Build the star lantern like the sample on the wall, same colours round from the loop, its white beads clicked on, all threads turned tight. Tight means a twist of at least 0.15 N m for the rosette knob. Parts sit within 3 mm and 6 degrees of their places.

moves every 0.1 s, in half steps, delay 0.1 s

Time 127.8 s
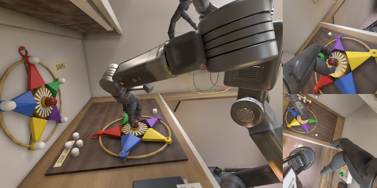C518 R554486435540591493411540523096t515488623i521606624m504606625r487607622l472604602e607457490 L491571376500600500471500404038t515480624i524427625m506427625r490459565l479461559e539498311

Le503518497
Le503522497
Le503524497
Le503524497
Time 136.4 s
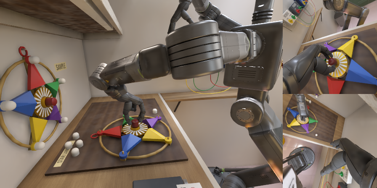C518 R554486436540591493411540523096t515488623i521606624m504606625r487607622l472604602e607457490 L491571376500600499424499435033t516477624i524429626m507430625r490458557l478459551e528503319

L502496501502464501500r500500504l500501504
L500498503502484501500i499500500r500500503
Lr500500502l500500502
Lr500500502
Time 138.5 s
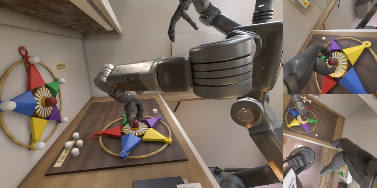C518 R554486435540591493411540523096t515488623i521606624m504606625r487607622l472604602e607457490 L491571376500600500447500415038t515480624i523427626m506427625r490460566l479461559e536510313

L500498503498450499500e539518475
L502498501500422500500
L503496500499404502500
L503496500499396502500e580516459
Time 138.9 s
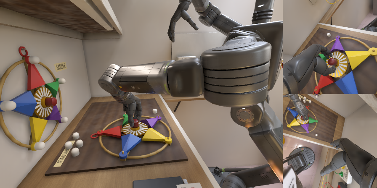C518 R554486435540591493411540523096t515488623i521606624m504606625r487607622l472604602e607457490 L491571376500600499475499403038t515480624i523427626m506427625r490460566l479461559e542513309

L502496501502398501500
L500498503502404501500
L500498503500410500500e541490482
L500498503500414500500e528510491
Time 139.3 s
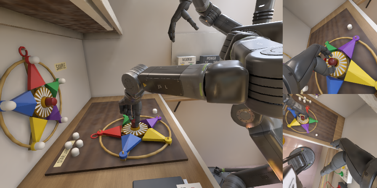C518 R554486435540591493411540523096t515488623i521606624m504606625r487607622l472604602e607457489 L491571376500600499543499410038t515480624i523427626m506427625r490460566l479461559e556513302

L500498503500414500500
L500498503500414500500e500524503
L500498503499410502500
L499498502499400502500e456518519
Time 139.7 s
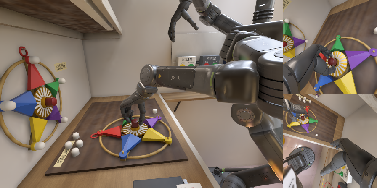C518 R554486435540591493411540523096t515488623i521606624m504606625r487607622l472604602e607457489 L491571376501600499586499448038t515480624i523427626m506427625r490460566l479461559e559516301

L499498502499398502500
L499496502499402502500
L499496502499416502500
L499498502497432500500e421458544
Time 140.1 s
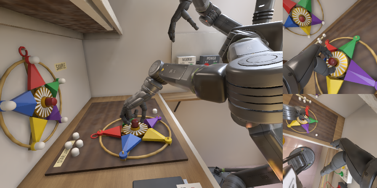C518 R554486435540591493411540523096t515488623i521606624m504606625r487607622l472604602e607457489 L491571376500600500599500513038t515480624i523427626m506427625r490460566l479461559e547517307

L499500502498452499500
L500500503498476499500
L502498501
hold
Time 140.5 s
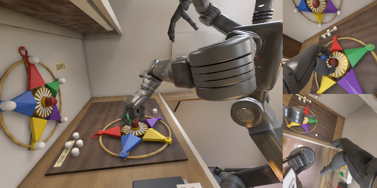C518 R554486435540591493411540523096t515488623i521606624m504606625r487607622l472604602e607457489 L491571376500600500589500546038t515480624i523427626m506427625r490460566l479461559e536511313

hold
Lt500498500i500503500m500501500
Lt500495500i500506500m500504500
Li500506500
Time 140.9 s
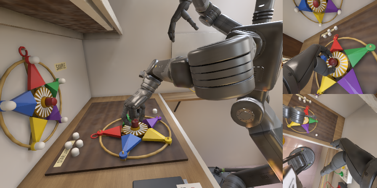C518 R554486435540591493411540523096t515488623i521606624m504606625r487607622l472604602e607457489 L491571376500600499588500547037t515479624i523427626m506427625r490460566l479461559e536511313

Lt500496500i500506499m500504500
Lt500496500i500506499m500504500
Lt500499500i500501500m500504500
L500500503t500501500m500504500
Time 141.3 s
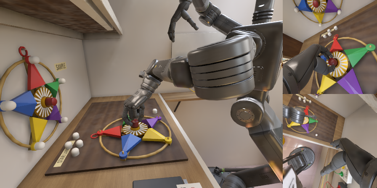C518 R554486435540591493411540523096t515488623i521606624m504606625r487607622l472604602e607457489 L491571376500600499588500547027t515475624i524434625m506432625r490460566l479461559e536511313

Lm500504500
L503502503t500501500m500502500
L503502503t501492499i500504499m500502499r500500499
Lt501486497i499507498m500504498r500500497l500500497
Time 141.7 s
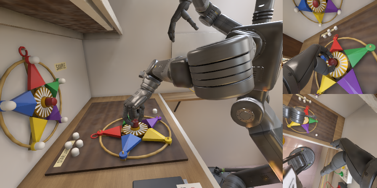C518 R554486435540591493411540523096t515488623i521606624m504606625r487607622l472604602e607457489 L491571376500600499588500547026t515476624i524434626m506435625r490460566l479461559e536510313

L500500503t501489497i499506498l501500497
Lt501488497i499506498m500505498r500500497
L502502501t501486497i499507498m500506498r500500497l501499498
L502502501l500500498
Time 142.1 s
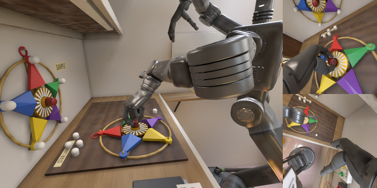C518 R554486435540591493411540523096t515488623i521606624m504606625r487607622l472604602e607457489 L491572376500600499589500547023t515473624i523435625m506436624r490460563l479460556e536510313

Lt501485496i499507498r500500497l500500498
Lt501484495i499509498m500507497r500499497l500500498
Lt502481495m500508497l500499498
Lt502481494i499510497m500509497r500499498l500499498
L499502502r500499498l500499498
L499502502500502500500
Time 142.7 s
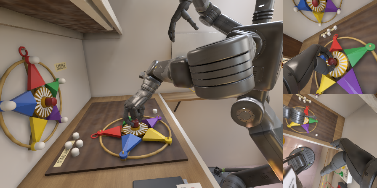C518 R554486435540591493411540523096t515488623i521606624m504606625r487607622l472604602e607457489 L491572376500600500589500547022t515472624i524435625m506436624r490459558l478459552e536510313

L500502503500520500500
L502502501500544500500t502480494r500499499
L502502501500572500500
L502502501500590500500
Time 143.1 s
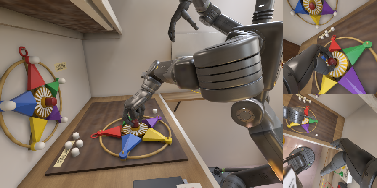C518 R554486435540591493411540523096t515488623i521606624m504606625r487607622l472604602e607457489 L491572376501600500594500534021t515473624i524436625m506436624r490458557l478459551e540511311

L502502501500602500500
L502502501500604500500
L502502501500604500500
L502502501501604498500
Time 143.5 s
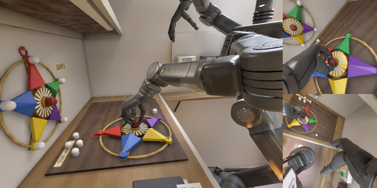C518 R554486435540591493411540523096t515488623i521606624m504606625r487607622l472604602e607457489 L491572376501600499595499470021t515472624i524436625m506436624r490458556l478459551e554511302

L502502501504600498500
L502502501504600498500
L502502501502606501500
L502502501500610503500
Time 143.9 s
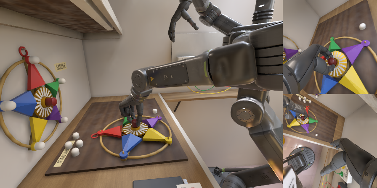C518 R554486435540591493411540523096t515488623i521606624m504606625r487607622l472604602e607457489 L491572376502600499555498417021t515472624i524435625m506436624r490458556l478459551e555504302

L502504501502608501500
L502502501501606498500
L502502501500606497500
L502502501500606497500
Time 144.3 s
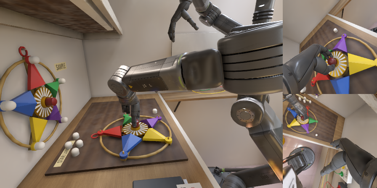C518 R554486435540592493411540523096t515488623i521606624m504606625r487607622l472604602e607457489 L491572376500600499485499401021t515472624i524435625m506436625r490458556l478459551e543507308

L502502501500606500500
L502502501500600500500
L502502501498592499500
L500502500498578499500
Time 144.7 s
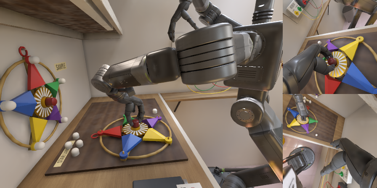C518 R554486435540591493411540523096t515488623i521606624m504606625r487607622l472604602e607457489 L491572376499600500420499440021t516472624i524435625m506436625r490458556l478459551e526505321

L501502498498564499500
L501502498498546499500
L501502498498524499500
hold
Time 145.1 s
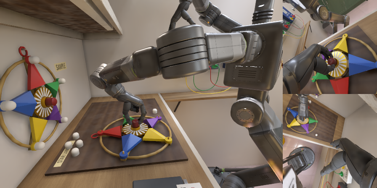C518 R554486436540591493411540523096t515488623i521606624m504606625r487607622l472604602e607457489 L491572376500600500404500474021t516472624i524435625m506436625r490458556l478459551e522504326

hold
L502494501500500500500t501486496i499508498m500506498r500499500
L502490501t500495499i500503499m500502499
Lt500501500i500499500m500499500r500501500
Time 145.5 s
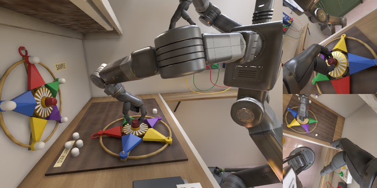C518 R554486435540591493411540523096t515488623i521606624m504606625r487607622l472604602e607457489 L491572376500600500403500477022t516472624i524435625m506436625r490458556l478459551e521504327

L503492503500496500500t500501500m500499500r500501500
L503494503499478502500t500501500i500498500m500499500
L502496501499452502500t500501500i500498500m500498500
L503498500500424500500t500505500i500495500m500494500r500500501l500501501
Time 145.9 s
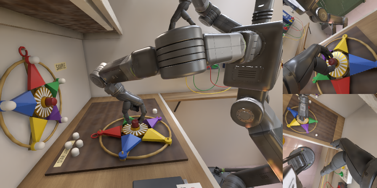C518 R554486435540591493411540523096t515488623i521606624m504606625r487607622l472604602e607457490 L491571376500600500404500472026t515475624i524433625m506434625r490458556l478459551e522504326

L501498498502402501500t500506500i499495500m500494500r500502503l501502503
L501498498502390501500t500504500r500501506l501501505
L503498500502382501500t500501500m500498500r500501504l500501504e584506429
L503496500502382501500i500499500r500500503l500500502
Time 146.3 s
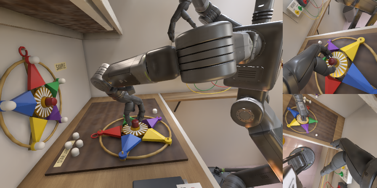C518 R554486435540591493411540523096t515488623i521606624m504606625r487607622l472604602e607457490 L491571376500600499438499421037t515480624i524428625m506428625r491460560l479461554e532504316

L503496500502384501500r500500502l500500502
L503498500500394500500
L502498501500402500500r500500502
L500498503502412501500r500500502l500500502
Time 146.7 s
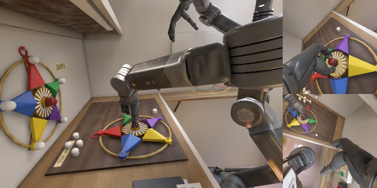C518 R554486435540591493411540523096t515488623i521606624m504606625r487607622l472604602e607457490 L491571375500600499513499401038t515480624i524427625m506427625r490460563l478461557e549503305

L500498503502424501500
L502498504500434500500r500500502
L502498504500436500500l501500501
L502498504500436500500
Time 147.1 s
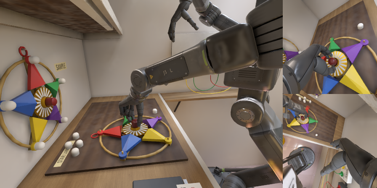C518 R554486435540591493411540523096t515488623i521606624m504606625r487607622l472604602e607457489 L491571375500600499562499422038t515480624i524427625m506427625r491460565l478461559e554495303

L502498501500434500500
L500498503499424502500e490534500
L500498503500414503500
L499496504500402503500
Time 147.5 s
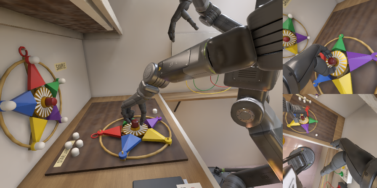C518 R554486435540591493411540523096t515488623i521606624m504606625r487607622l472604602e607457489 L492571375501600499591499458038t515480624i524427625m506427625r491460566l479461560e554498302

L499498502500390500500
L499498504500400500500
L499498504497424500500
L500498503497450500500
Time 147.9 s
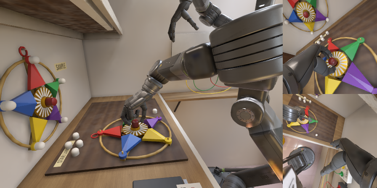C518 R554486435540591493411540523096t515488623i521606624m504606625r487607622l472604602e607457489 L492571376500600501597500525038t515480624i524427625m506427625r491460566l479461560e541503309

L502498501498474499500
L503500500498490499500
hold
L502498501500500500500
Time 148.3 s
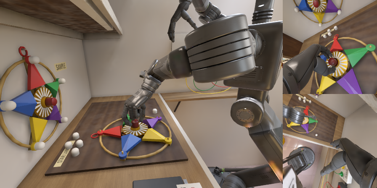C518 R554486435540591493411540523096t515488623i521606624m504606625r487607622l472604602e607457489 L491571376500600500588500547038t515480624i524427625m506427625r491460566l479461560e534503314

hold
hold
Lt500497500i500503500m500503500
Lt500496500i500504500m500504500
Lt500496500i500504500m500504500
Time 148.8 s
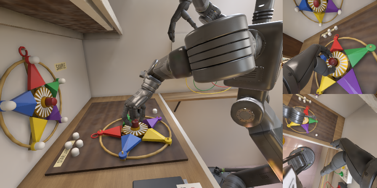C518 R554486435540591493411540523096t515488623i521606624m504606625r487607622l472604602e607457489 L491571376500600500588500547036t515479624i524427625m506428625r491460566l479461560e534503314

Lt500496500i500504500m500504500
L500498503t500497500i500504500m500504500
Lt500497500i500505500m500504500
Lt500496500i500499500m500504500
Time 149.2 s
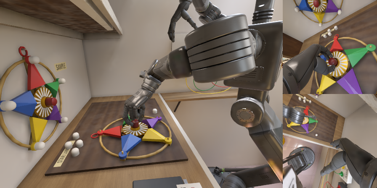C518 R554486435540591493411540523096t515488623i521606624m504606625r487607622l472604602e607457489 L491571376500600500588500547027t515474624i524432625m506433625r491460566l479461560e534503314

L503500503t500496499i500502499m500501499
L503502503t501488497i499506498m500505498r499500497l500500498
Lt501483495i499510498m500508497
Lt501488497i499508499m500507498r500500497l501500497
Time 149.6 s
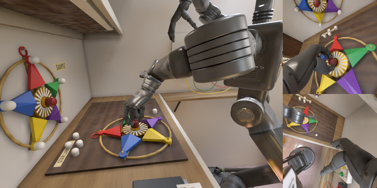C518 R554486435540591493411540523096t515488623i521606624m504606625r487607622l472604602e607457489 L492571376500600500588500547023t515472624i524433625m506434625r490460565l479461559e534503314

L500502503t501486496i499508498m500507497r500500497
Lt502484495i498509497m500508497r500500497l501500498
Lt502482495i498510497m499509497r500500497l500500498
Lt502482494r500500497l500500498
Ll500500498
L499502504500504500500r500499497l500499498
L497502503500524500500
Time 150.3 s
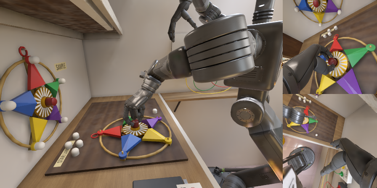C518 R554486435540591493411540523096t515488623i521606624m504606625r487607622l472604602e607457489 L491571376500600500588500547022t515472624i524434625m505435625r490460559l479460554e534503314

L499502502498550499500
L500502503498576499500r500499499l500499498
L500502503500592500500
L502500501501600498500
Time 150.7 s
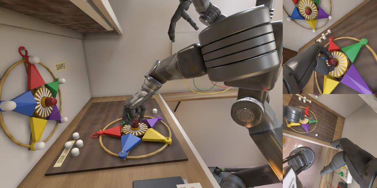C518 R554486435540591493411540523096t515488623i521606624m504606625r487607622l472604602e607457489 L491572376500600499598500519022t515472623i524434625m505436625r490459557l478459552e541502309

L502500501501604498500r499499499
L503500503500600500500
L503502503502588501500
L500502503503578500500
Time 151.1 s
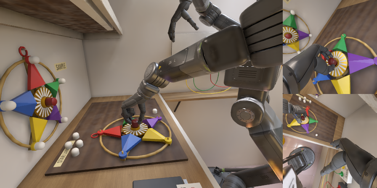C518 R554486435540591493411540523096t515488623i521606624m504606625r487607622l472604602e607457489 L491572376501600499588499452022t516472623i524434625m505436625r490458556l478459551e553494303

L499502502501574498500
L499502502500578500500
L499502502500584503500
L499502502502592501500
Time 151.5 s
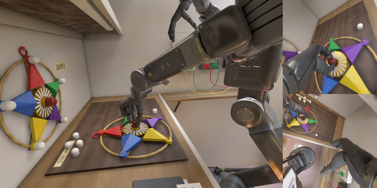C518 R554486435540591493411540523096t515488623i521606624m504606625r487607622l472604602e607457489 L491572376501600499552499415022t516472623i524434625m505436624r490458556l478459551e551489305

L500502503500600500500t499482495m501507497r500499500
L500502503498604499500
L500502503500606497500
L500502503500604497500
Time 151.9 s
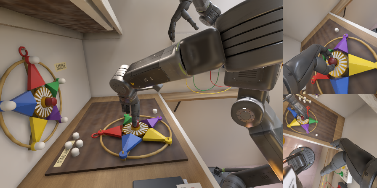C518 R554486435540591493411540523096t515488623i521606624m504606625r487607622l472604602e607457489 L491572376499600499489499401022t516471623i524434625m506435624r490457556l478459551e543498308

L502502501500604500500
L502502501500604500500
L500502500498590499500
L500502500498570499500
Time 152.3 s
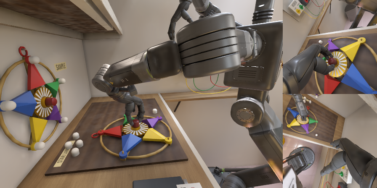C518 R554486435540591493411540523096t515488623i521606624m504606625r487607622l472604602e607457489 L491572376499600500427500432022t515471624i524434625m506435624r490457556l478459551e529503318

L500502500498556499500
L501502498498552499500
L501502498498538499500
hold
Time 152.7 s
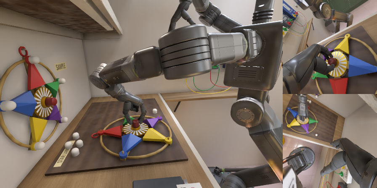C518 R554486435540591493411540523096t515488623i521606624m504606625r487607622l472604602e607457489 L491572376500600500405500469022t515471624i524434625m506435624r490457556l478459551e523505325

hold
L502496501t502485495
L502494501499502502500t501493498i499504499m500504499
Lt500501500i500499500m500499500
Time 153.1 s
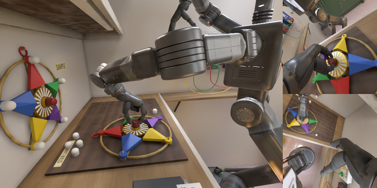C518 R554486435540591493411540523096t515488623i521606624m504606625r487607622l472604602e607457489 L491572376500600500403500476022t515471624i524434625m506435624r490457556l478459551e522505327

L502496501502496501500
L502496501502476501500t500501500i500498500m500498500
L502496501500452500500t500502500i500498500m500498500
L503498500500424500500t500503500i500496500m500496500
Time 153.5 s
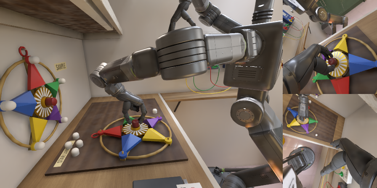C518 R554486435540591493411540523096t515488623i521606624m504606625r487607622l472604602e607457490 L491571376499600500404500471026t515474624i524432625m506433625r490457556l478459551e523505326

L503498500500402500500t500505500i500496500m500496500r500501502l500500503
L503498497502388501500m500496501r500502506l500501503
L501496498502384501500r500501505l501502506
L503496500502382501500t500502501l500501504e582476440
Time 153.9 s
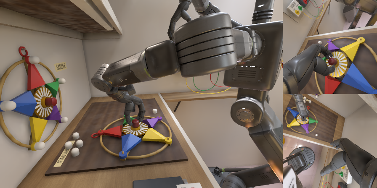C518 R554486435540591493411540523096t515488623i521606624m504606625r487607622l472604602e607457490 L491572376500600499439499421035t515478624i524427625m506428625r490458559l478459553e532501316

L503498500502386501500r500500502l500500503
L503498503502406501500r500500502l500500502
L503498503502432501500r500500502
L500496503502452501500r500500502
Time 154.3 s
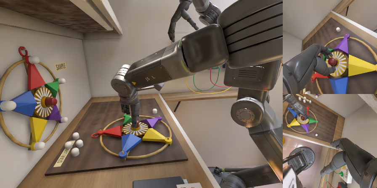C518 R554486435540591493411540523096t515488623i521606624m504606625r487607622l472604602e607457490 L491571376500600499510499400038t514480625i524427625m506427626r490459563l478460558e546495306

L500498500500462500500l501500501
L500498503500478500500
Lr500501501
hold
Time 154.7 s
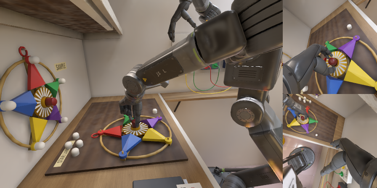C518 R554486435540591493411540523096t515488623i521606624m504606625r487607622l472604602e607457490 L491571376500600500536500407038t515480625i524427625m506427626r490459565l479460559e550491305

Lr500501501
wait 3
L500500503
hold
hold
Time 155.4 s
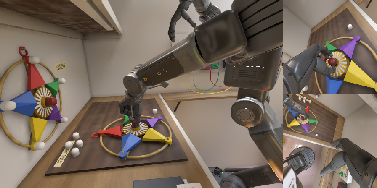C518 R554486435540591493411540523096t515488623i521606624m504606625r487607622l472604602e607457490 L491571376499600500536500407038t515480625i524427625m506427626r490460566l479460559e550491305

hold
Lt500494500i500505500m500506500
hold
Lt500494500i500505500m500506500
Lt500495500i500505500m500506500
Lt500495500i500506500m500506500
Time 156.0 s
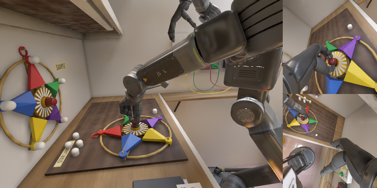C518 R554486435540591493411540523096t515488623i521606624m504606625r487607622l472604602e607457490 L491571376499600500536500407026t515474625i524432626m506433626r490460566l479460559e550491305

Lt501496499i499502500m500503499
L502500501t501487496i499505498m500505497r500500498l500500499
L502502501t502479493i498509497m500509495r500500497l500500497
Lt502478493i498510497m500510496r500500497
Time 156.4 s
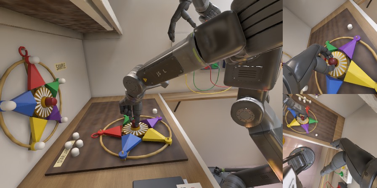C518 R554486435540591493411540523096t515488623i521606624m504606625r487607622l472604602e607457490 L491572376499600500536500407023t515472624i524433626m506435626r490460565l479460559e550491305

L502502504i498511497m500511496r500500497l501499498
Lr500500497l501499498
Lr500500497l501499498
Lt503479493i499511497r500500497l500500498
hold
L502502504r500499497l500500498
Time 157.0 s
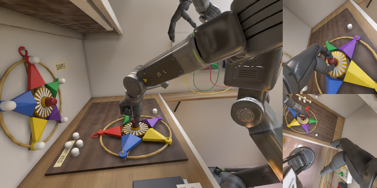C518 R554486435540591493411540523096t515488623i521606624m504606625r487607622l472604602e607457490 L491572376499600500537500407022t514472624i524434625m507435625r490460559l479459554e549491305

hold
L502502504500512500500
L502502504498534499500m499510496r500499499l500499499
L502502504498562499500
L502502504498584499500
